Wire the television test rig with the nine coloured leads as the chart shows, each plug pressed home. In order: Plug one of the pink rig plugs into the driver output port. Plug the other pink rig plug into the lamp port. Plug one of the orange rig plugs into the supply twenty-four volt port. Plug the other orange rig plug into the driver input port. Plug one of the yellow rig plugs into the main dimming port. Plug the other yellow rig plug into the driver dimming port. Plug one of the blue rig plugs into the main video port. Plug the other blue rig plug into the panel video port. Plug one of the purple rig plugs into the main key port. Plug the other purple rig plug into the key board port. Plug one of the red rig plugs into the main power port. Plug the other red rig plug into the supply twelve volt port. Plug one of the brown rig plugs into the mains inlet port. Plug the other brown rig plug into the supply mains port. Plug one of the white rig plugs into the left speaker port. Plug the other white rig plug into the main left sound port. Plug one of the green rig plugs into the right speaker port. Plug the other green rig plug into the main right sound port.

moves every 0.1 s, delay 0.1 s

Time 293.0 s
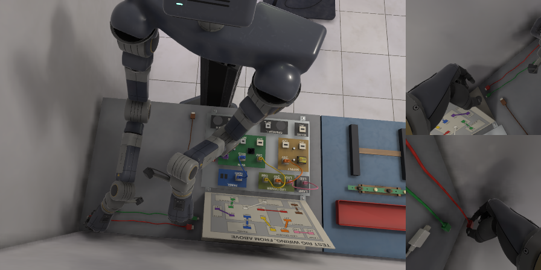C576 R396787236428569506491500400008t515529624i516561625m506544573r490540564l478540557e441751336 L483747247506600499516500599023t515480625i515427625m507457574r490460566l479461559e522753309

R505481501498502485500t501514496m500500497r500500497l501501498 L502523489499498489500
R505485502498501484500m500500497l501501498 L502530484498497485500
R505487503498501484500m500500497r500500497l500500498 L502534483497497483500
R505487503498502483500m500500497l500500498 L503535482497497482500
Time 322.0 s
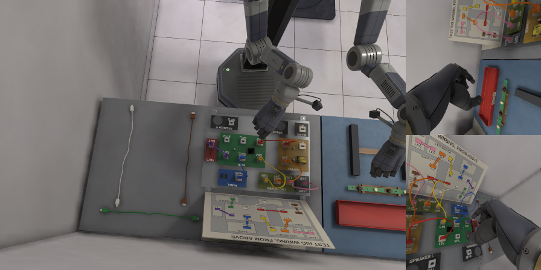C576 R557746316495600492447490416022t515521624i515574626m506544574r490540566l479539560e555749399 L658748283536587466568501574022t515479624i515427625m506457574r490460566l479460559e650736386

R493501498507484504500
R494501499506485504500
R495501500505488503500
R497501500503492502500
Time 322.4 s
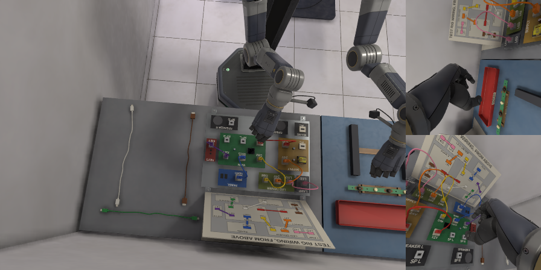C576 R554746315489599500470497405022t515521624i515574626m506544574r490540566l479539560e553748397 L658748283536587466568501574022t515479624i515427625m506457574r490460566l479460559e650736386

hold
hold
R499499501500500500500
hold
hold
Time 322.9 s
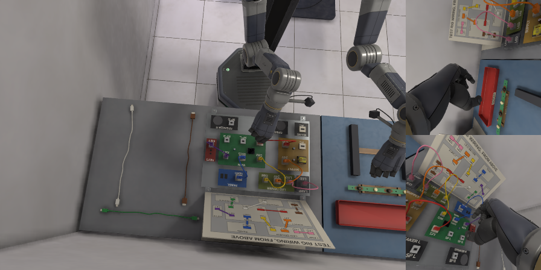C576 R554747315487599502477499403022t515521624i515574626m506544574r490540566l479539560e552747396 L658748283536587466568501574022t515479624i515427625m506457574r490460566l479460559e650736386

hold
B502500495
B504501486
B507502475
B510502465
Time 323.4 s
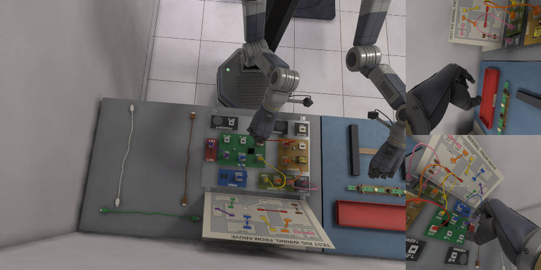C576 R551747315487599503475499403022t515521624i515574626m506544574r490540566l479539560e551747396 L655748282536587465569501572022t515479624i515427625m506457574r490460566l479460559e648736384

B514502457
R499500501 B516503449
B518503441
B520503435
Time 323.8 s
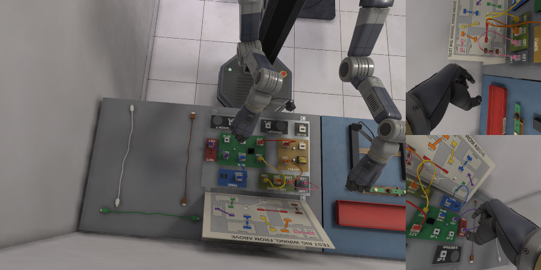C576 R534747316488599504462499407022t515521624i515574626m506544574r490540566l479539560e545747396 L633748269531587461578501563022t515479624i515427625m506457574r490460566l479460559e640736372

B521503430
B522503426
B524503423
B524503422
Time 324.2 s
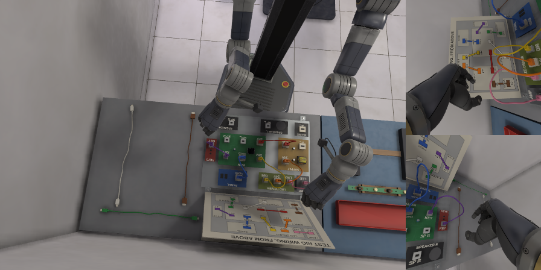C576 R506747322489599507443499418022t515521624i515574626m506544574r490540566l479539560e534747398 L593748255522587455589501545022t515479624i515427625m506457574r490460566l479460559e621736354

B524503422
B523503423
B522504426
B521503431
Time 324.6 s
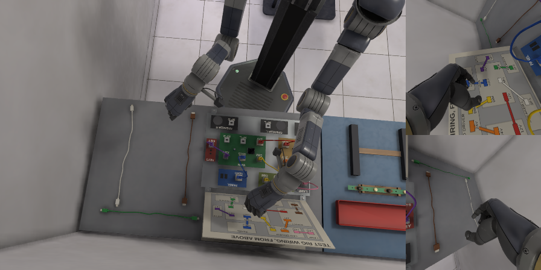C576 R477747335491599509425499434022t515521624i515574626m506544574r490540566l479539560e522747402 L545748249510587451598501522022t515479624i515427625m506457574r490460566l479460559e596736339

B520503436
B518503442
B515503449
B512502458
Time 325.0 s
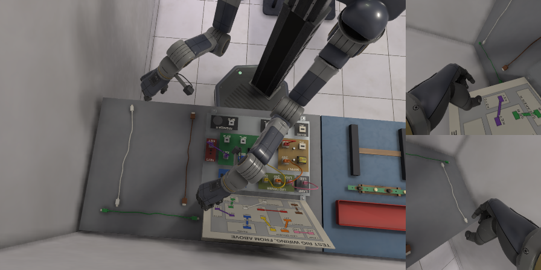C576 R456747352493599511413499450022t515521624i515574626m506544574r490540566l479539560e513748408 L505748254501587450600500502022t515479624i515427625m506457574r490460566l479460559e574736331

B510502467
B507501477
B504501487
hold
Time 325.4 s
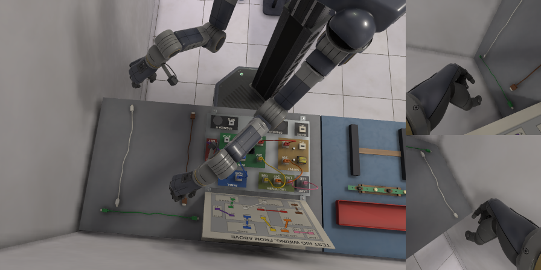C576 R446747362494599511409499459022t515521624i515574626m506544574r490540566l479539560e509748412 L484748260495587450600500491022t515479624i515427625m506457574r490460566l479460559e561736329

hold
hold
hold
hold
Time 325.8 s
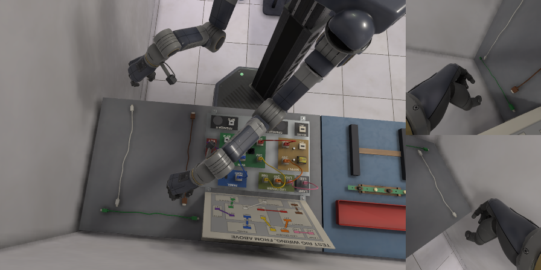C576 R446747363494599512408499460022t515521624i515574626m506544574r490540566l479539560e509748412 L483748260495587450600501490022t515479624i515427625m506457574r490460566l479460559e560736329

L500507500499500500500
L501516499497500500500
L502528498496499501500
L502538497494499501500
